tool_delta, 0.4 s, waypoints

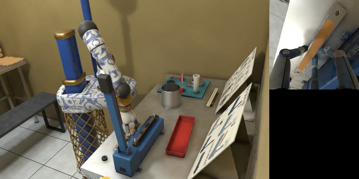R -98 719 931, 0 100 -1, 89 -1 -46, 30, tips 0 -28 146, 16 13 144, -16 13 144. Base. Camera 1533, -4 45 89, 100 10 0

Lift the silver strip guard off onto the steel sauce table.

R500500499500500500525t500491500i516506502m484506502 B500500500
